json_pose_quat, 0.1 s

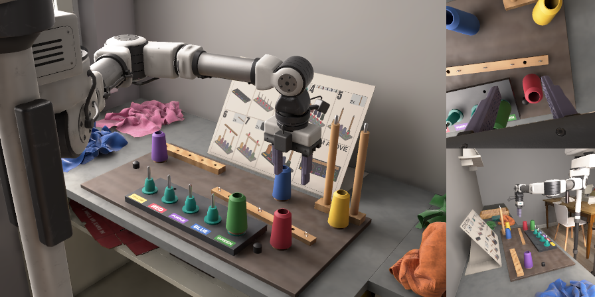R 694 -163 168, 11 1 -99, -1 -100 -1, 58. Base. Camera -161 -653 687, 71 56 -43, 63 -78 1
{"arm": {"position": [0.694, -0.163, 0.168], "rotation": [0.003, -0.998, 0.007, -0.055], "gripper": 0.058}, "base": [0.000, 0.000, 0.000]}

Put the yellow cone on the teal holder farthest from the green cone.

{"arm": {"position": [0.735, -0.197, 0.166], "rotation": [-0.001, -0.997, 0.007, -0.076]}}
